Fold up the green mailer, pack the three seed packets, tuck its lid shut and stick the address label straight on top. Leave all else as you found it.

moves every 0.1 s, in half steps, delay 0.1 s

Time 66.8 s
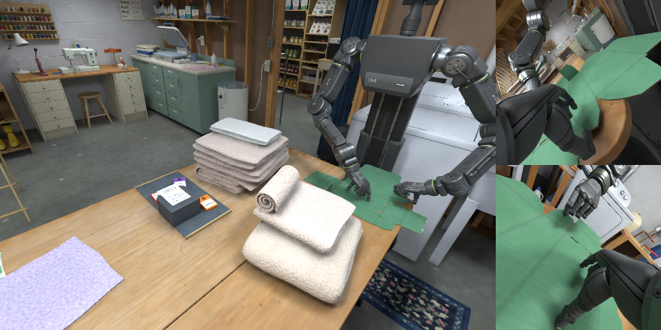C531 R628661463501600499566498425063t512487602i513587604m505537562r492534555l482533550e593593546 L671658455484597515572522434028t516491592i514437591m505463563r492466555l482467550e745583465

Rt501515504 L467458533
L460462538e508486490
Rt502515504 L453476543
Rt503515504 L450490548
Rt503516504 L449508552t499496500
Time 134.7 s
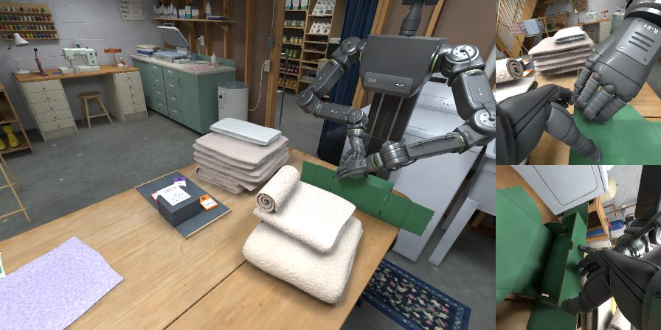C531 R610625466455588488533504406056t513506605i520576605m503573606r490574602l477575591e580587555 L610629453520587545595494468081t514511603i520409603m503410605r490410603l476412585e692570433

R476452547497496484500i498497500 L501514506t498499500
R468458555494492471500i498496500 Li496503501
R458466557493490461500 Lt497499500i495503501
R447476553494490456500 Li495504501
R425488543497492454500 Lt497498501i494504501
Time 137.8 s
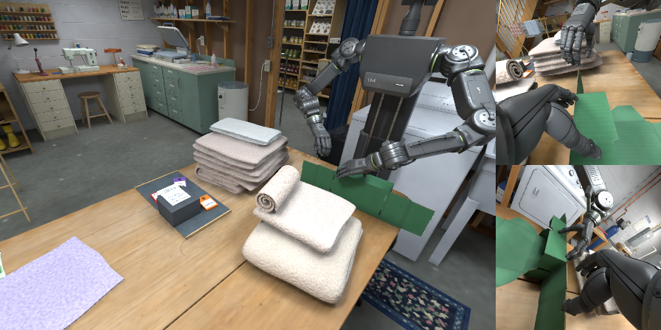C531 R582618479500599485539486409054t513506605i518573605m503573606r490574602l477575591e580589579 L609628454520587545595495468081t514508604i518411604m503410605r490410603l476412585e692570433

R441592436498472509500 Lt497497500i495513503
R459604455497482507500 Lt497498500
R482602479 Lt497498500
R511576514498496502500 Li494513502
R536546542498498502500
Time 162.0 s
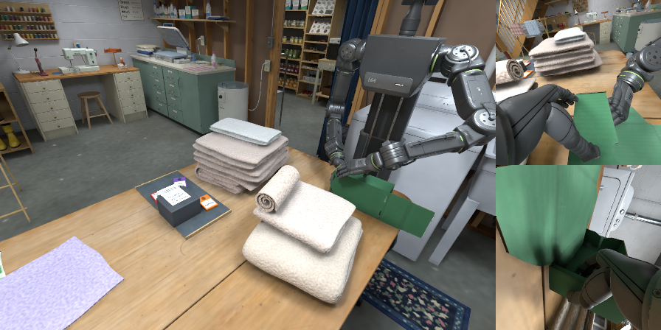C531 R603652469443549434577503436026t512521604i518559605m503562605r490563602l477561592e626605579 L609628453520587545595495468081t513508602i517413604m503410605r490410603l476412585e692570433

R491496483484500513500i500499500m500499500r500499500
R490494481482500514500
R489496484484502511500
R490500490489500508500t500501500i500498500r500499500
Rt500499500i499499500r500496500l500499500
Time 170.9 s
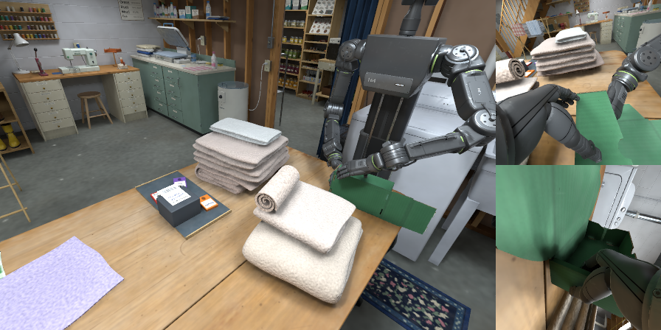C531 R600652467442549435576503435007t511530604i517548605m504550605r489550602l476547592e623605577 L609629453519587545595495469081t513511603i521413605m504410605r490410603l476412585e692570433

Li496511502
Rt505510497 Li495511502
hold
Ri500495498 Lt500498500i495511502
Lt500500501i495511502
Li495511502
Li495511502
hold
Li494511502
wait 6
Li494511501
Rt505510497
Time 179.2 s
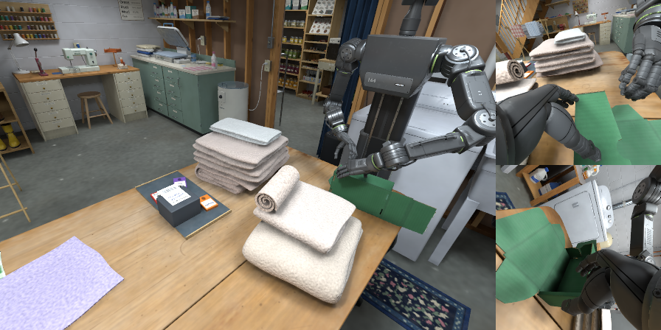C531 R612629486472586458573491432053t513506604i518572605m504572605r489572602l477574591e625603589 L609628453519587545595496468081t512510603i518413605m504410605r490410603l476412585e692570433

Li494512502
Li494511502
hold
hold
Li495512502
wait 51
Re461494509
Re406484520
R498502500e358470525
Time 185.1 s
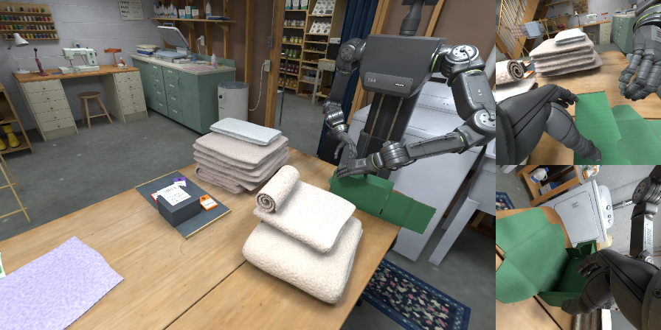C531 R612629486472586458573491432053t513506604i518572605m504572605r489572602l477574591e624603589 L610628453519587545595496468081t512510603i517413605m504410605r490410603l476412585e692570433

Re337458519
Re334446505
Re342438493
Re354432481
Re369428472
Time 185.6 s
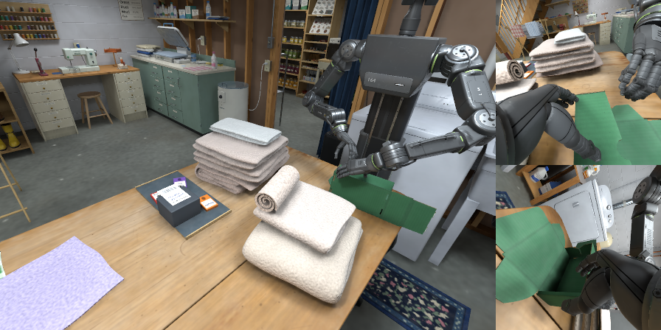C531 R612629486471586458573492432053t513506604i518572605m504572605r489572602l477574591e596596591 L609628453519587545595496468081t512510603i518414605m504410605r490410603l476412585e692570433

Re381426463
Re394424457
Re405424451
Re429438458
hold
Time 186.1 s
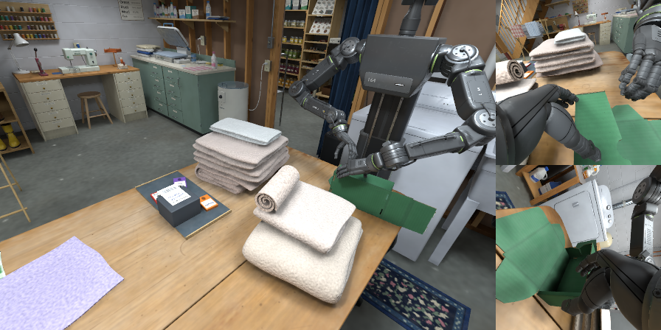C531 R612629486471586458573491432053t513506604i518572605m504572605r489572602l477574591e574583584 L609628453519587545595496468081t512510603i518414605m504410605r490410603l476412585e692570433

hold
Li495511502
hold
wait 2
R493484493508504490500t500495500i500505500m500505500r500505500l500505499 L506496499t500490502i499511502m500507501r500506500l501513506
R485466485517506483500t500489500i500511500m500511500r500511500l500509497 L509474492495500495500t500484502i500514501m500512501r500512500
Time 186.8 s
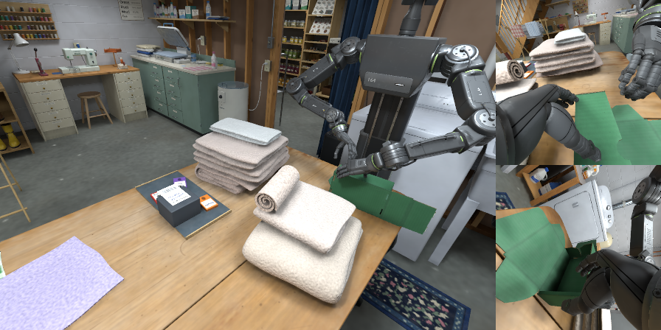C531 R612629486472586458573491432053t513506604i518572605m504572605r489572602l477574591e569578581 L609628453519587545595496468081t512510603i518414605m504410605r490410603l476412585e692570434

R478448478524510475500t500485499i500513500m500516500r500515500l500512495 L524450475488498500500m500513500
R477442476528510474500t500487499i500510500m500513500r500510500 L542432455483496507500t500496500m500511500r500510499
R479438475527510472500i500506499r500506500l500505497 L566430439476494515500t500499499i500501499m500505499r500504500l500501501e595440466
R479438475527510472500i500504499r500504500 L584436425472492522500i500498499m499500500r500505500e615438472
R477440476529510472500 L592444418468492524500t500494500i500501500m499500500e625436483
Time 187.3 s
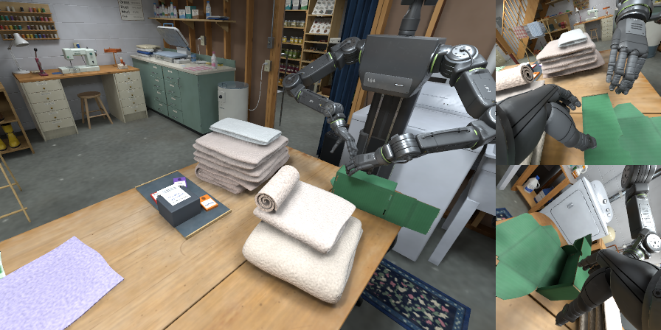C531 R608621483483595473568491427081t512490603i518586605m504589606r489587602l477587586e562571574 L614620447516591539595495470058t512497605i517428606m504426605r490424602l477425591e701564429

R478444472529510472500 L596450415468492524500t500498500i501500500m500501500r500501500
R497460452531510470500 L603456418468490524500t500496500i500503500r500501500
R519480427531512470500 L610462424468490522500t500501500i500499500
R537496406533512467500 L618472435468490522500i500499500
R547502393533512467500 L624480444469490520500
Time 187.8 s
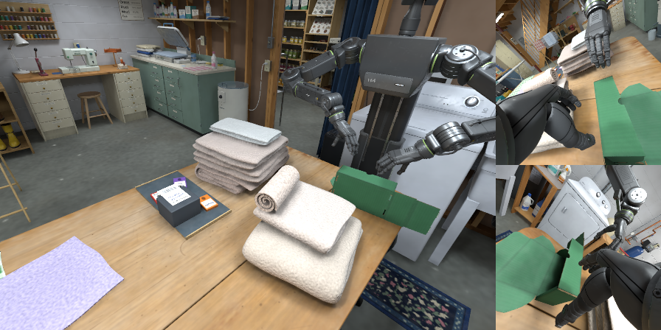C531 R606611476501600493561494421081t512489603i518589604m504589606r489590602l477585587e559563563 L633610430498598518597506477053t512493604i518428605m504426605r490426602l477425592e726552429

R551506391535512467500e547502363 L622488455473490517500
R551506391535512467500 L609492465476490515500
R549508391535512469500 L575498478483492509500
R547508393533512469500 L541500490
R545508402529512472500 L516502497
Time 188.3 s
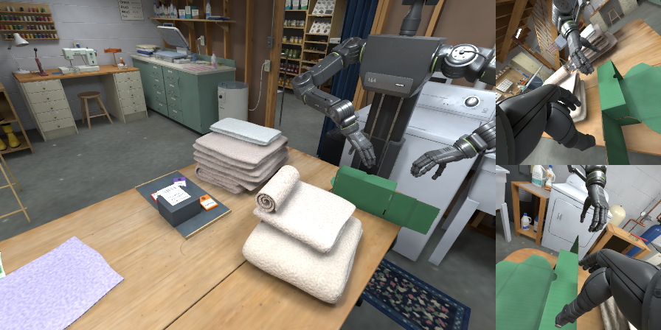C531 R616612455523596517554502416081t512489603i518589604m504589606r489590602l477585587e569565537 L655606420486599499597514482055t512494605i518427605m504427605r490427602l477425592e747538436

R539508417526510475500
R527506446517508483500
R515504473
hold
hold
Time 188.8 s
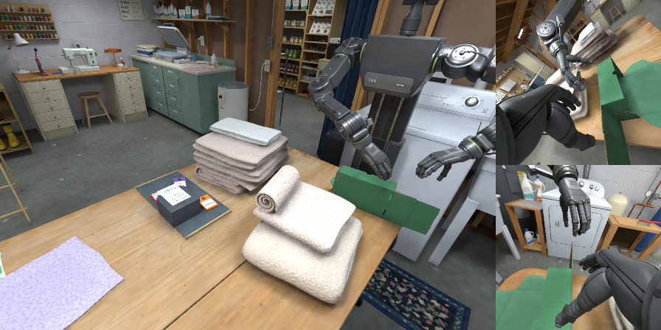C531 R624612440539587530550508414081t512489603i518589604m504589606r489590602l477585587e583565519 L657607419485599498597514482055t512494605i518427605m504427605r490427602l477425592e749537437

hold
hold
hold
hold
R501500506 L499502506
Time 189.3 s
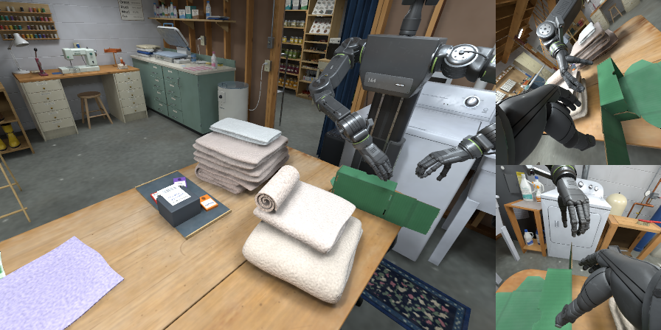C531 R624612440539587530549508413081t512489603i518589604m504589606r489590602l477585587e584565519 L657607420486599498597514482055t512494605i518427605m504427605r490427602l477425592e749537437

hold
hold
hold
hold
hold
R500512502e497504496 L500510502e500508500
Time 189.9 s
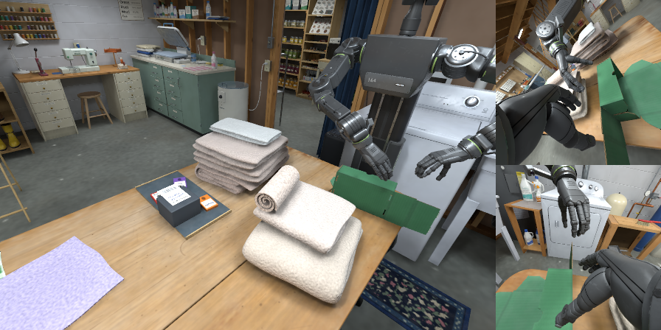C531 R624612440539587530549508413081t512489603i518589604m504589606r489590602l477585587e583565519 L657607420486599498597514482055t512494605i518427605m504427605r490427602l477425592e749537437

R499528504e497520496 L500528502e500524500
R499546504e499538496 L500546502e500540500
R498554502e500548498 L500554502e500548500
R500552502e499548496 L500550502e502548500
R500536502e497534496 L501536504e502536502
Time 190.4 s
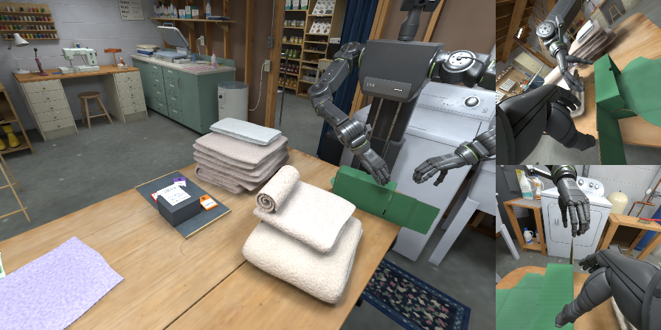C531 R624619440539587530549508413081t512489603i518589604m504589606r489590602l477585587e583570519 L657613420486599498597514482055t512494605i518427605m504427605r490427602l477425592e748542437

hold
hold
hold
hold
hold
R509506504
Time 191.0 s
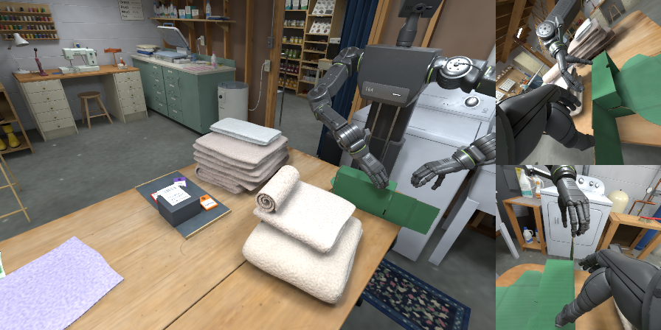C531 R624622440539587530549508413081t512489603i518589604m504589606r489590602l477585587e583575519 L657617420485599498597514482055t512494605i518427605m504427605r490427602l477425592e749547437

R518510509500498500500
R527512511
R527514511498496500500
R520516508
R511518506
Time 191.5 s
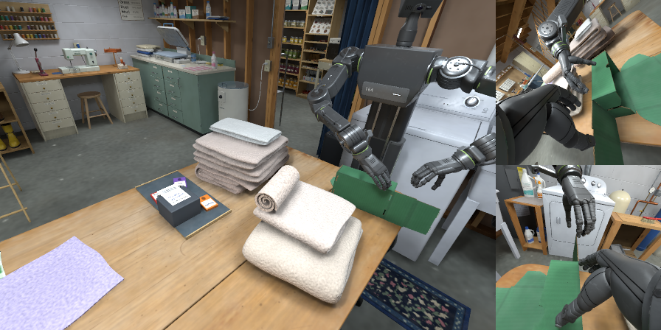C531 R628624441539587530551507414081t512489603i518589604m504589606r489590602l477585587e584576519 L657617420485599498597514482055t512494605i518427605m504427605r490427602l477425592e749547437

R505520503500500500500
R501520504
R500518502
R498516502
R498514502
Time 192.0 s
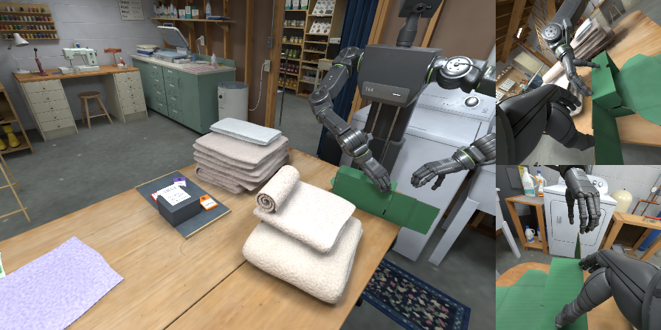C531 R629627441539587531551507414081t512489603i518589604m504589606r489590602l477585587e585578520 L657617420486599498597514482055t512494605i518427605m504427605r490427602l477425592e749547437

R498512502
R498512500i499499500
R498512498
R497512496
R497512496i497498501
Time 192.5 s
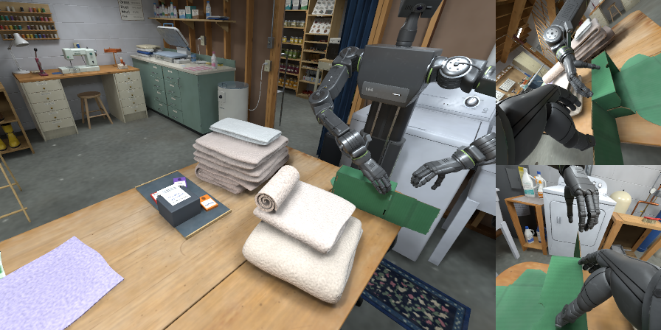C531 R628628441539587529551506414081t513489603i520591604m504589606r489590602l477585587e586578519 L657617420486599498597514482055t512494605i518427605m504427605r490427602l477425592e749547437

R498514498
R500518500i496497501
Ri495497501
hold
Rt498502501
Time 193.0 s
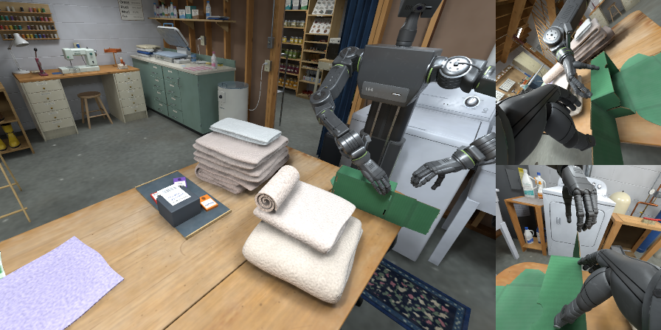C531 R628629440540587529551505414081t514488603i521590604m504589606r489590602l477585587e587578518 L657616420485599498597514482055t512494605i518427605m504427605r490427602l477425592e749547437

Ri494497501
Rt498503501i493498501
hold
Rt497503501i492497500
hold
Rt498504501i492498500 Le503506506
Ri492498500 Le508514509
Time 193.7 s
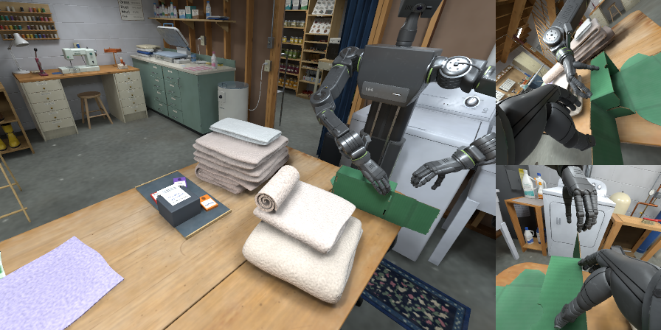C531 R628629440540587529551505414081t513488603i519589604m504589606r489590602l477585587e587578518 L657617420485599498597514482055t512494605i518427605m504427605r490427602l477425592e748547437

L498502500
Rt498505502 Le508522511
Le511528514
Rt499506502 Le512538518
Le512546522
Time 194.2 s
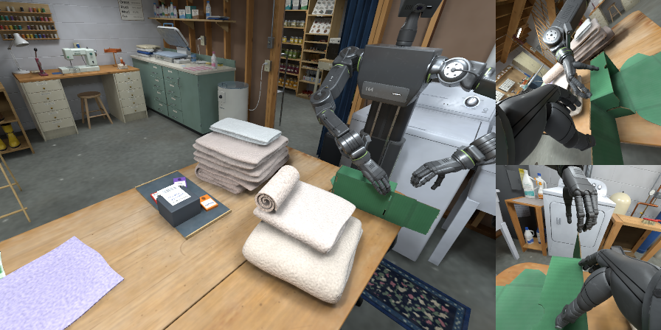C531 R628629440540587529551505414081t512488603i518589604m504589606r489590602l477586587e587578518 L657616420486599498597514482055t512494605i518427605m504427605r490427602l477425592e750551438

Le511560528
Rt500506502 Le509576537
Le501600549
L502502498e490614557
Le485600552
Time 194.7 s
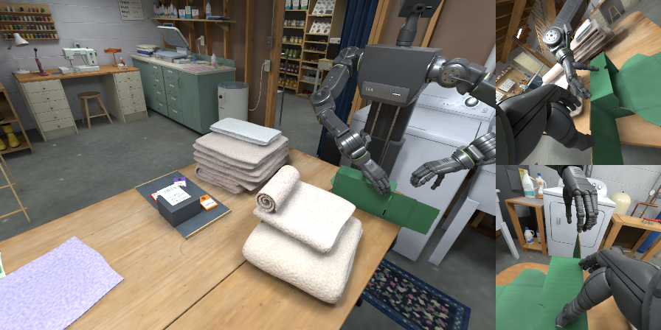C531 R628629440540587529551505414081t512489603i518589604m504589606r489590602l477586587e587578518 L656616421485599498597514482055t512494605i518427605m504427605r490427602l477425592e751565444

hold
Rt500506502
L500502500
hold
Ri493496501
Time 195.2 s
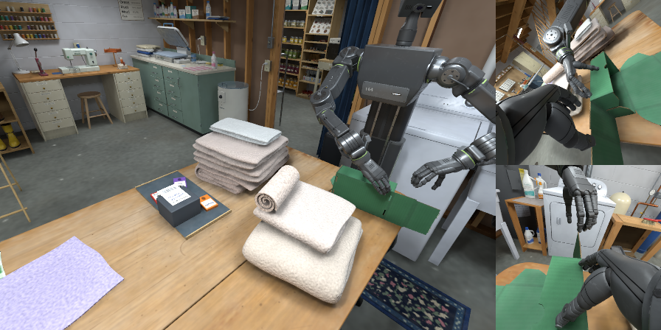C531 R628629440540587529551505414081t512489603i518590604m504589606r489590602l477586587e587578518 L657616420485599498597514482055t512494605i518427605m504427605r490427602l477425592e749578451

hold
Rt501506502 L493510487498504500500
L480528459494514501500
L467554435493522503500
L461582424493526503500
L465600433493524503500
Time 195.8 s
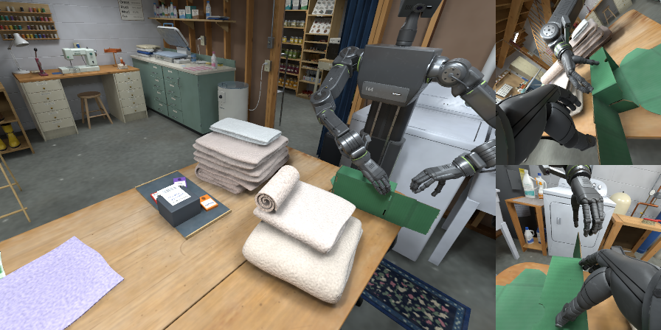C531 R628629440540587529551505414081t513490603i517590604m504589606r489590602l477586587e587578518 L654621414484599496596514475055t512494605i518427605m504427605r490427602l477425592e745580449

Ri494495501 L478606457494516501500
L498592490
Ri494494501 L524562528
L539534546496502503500
L540516541493504507500
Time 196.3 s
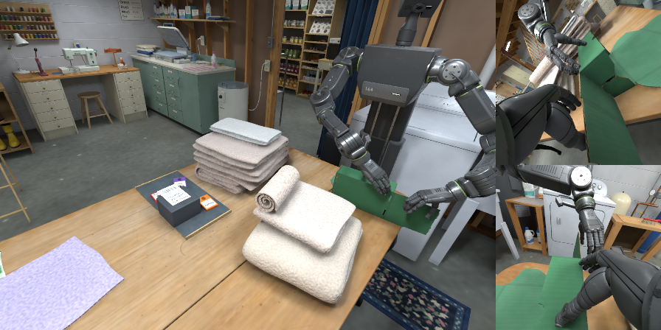C531 R628629440540587529551505414081t513489603i518590604m504589606r489590602l477587586e587578518 L652638409483598495593514466055t512494605i518427605m504427605r490427602l477425592e734589449

L536512528490506512500
Ri494493502 L532514518489508516500
L532516518488510521500
L533516522486514523500i500501500
Rt499505501 L533518533482516526500
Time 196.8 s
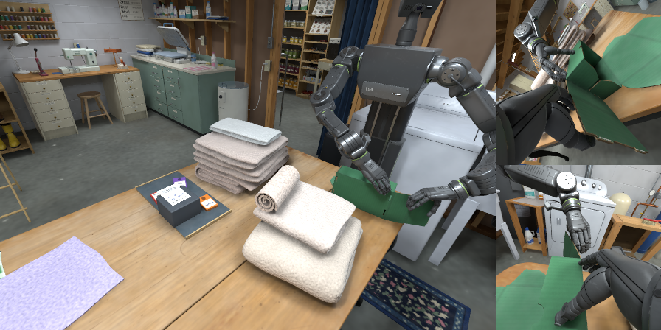C531 R628629440540587529551505414081t514490604i518589604m504589606r489590602l477587586e587578518 L659640415474596490590521460055t512494605i517426605m504427605r490427602l477425592e742588455

Rt498504501 L529520545481518528500
Ri493494501 L524520561479518528500i501501500
L516520572477518527500
L507520582475520527500
L494520589472520526500
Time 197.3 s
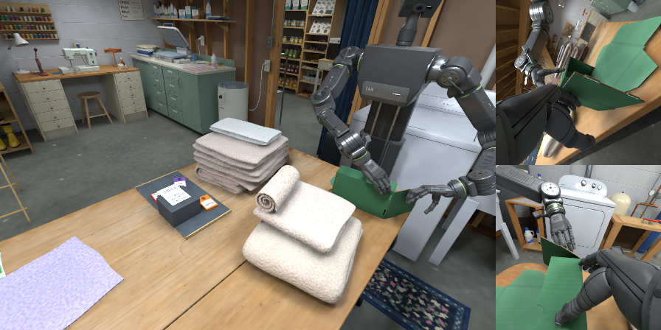C531 R628629440540587529551505414081t514491604i518589604m504589606r489590602l477587586e587578518 L663643425455587481579530447054t512494605i518428605m504427605r490427602l477425592e748592468

Rt497503500 L490520585472518524500
L490518575471514520500i500499500
Rt497502500i493494501 L491518563471512518500
Ri493494501 L489518551470510516500
L485520541470508514500
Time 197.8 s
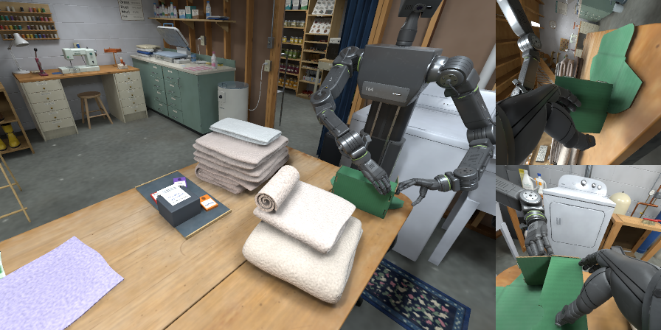C531 R628628440540587529551505414081t513490603i518589604m504589606r489590602l477587586e587578518 L662646439440575471568529433054t512494605i518427605m503429605r490427602l477425592e751596483

L478522535470506514500m500497501
L473524528470504512500m500496501
Rt498502501 L465530519473500509500r500496500
L461534511475498507500m500499500l501498499
Rt500502501 L458538502476496504500r499494500
